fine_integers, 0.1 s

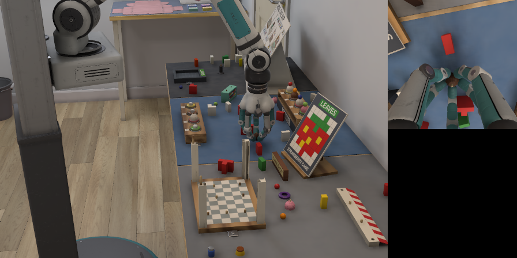R 549 -208 33, 0 0 -100, -21 98 0, 21, tips 0 -19 146, 17 -5 147, 11 14 147, -11 15 147, -18 -6 147. Base. Camera -121 -1567 756, 29 86 -42, 94 -33 -3
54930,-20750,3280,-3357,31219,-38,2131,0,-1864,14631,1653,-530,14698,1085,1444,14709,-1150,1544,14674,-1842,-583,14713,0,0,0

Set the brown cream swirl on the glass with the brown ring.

53767,-18607,6491,-3222,31242,-31,682,0,-1421,14432,828,-250,14290,588,850,14370,-667,976,14354,-1098,-297,14284,-2,-10,0
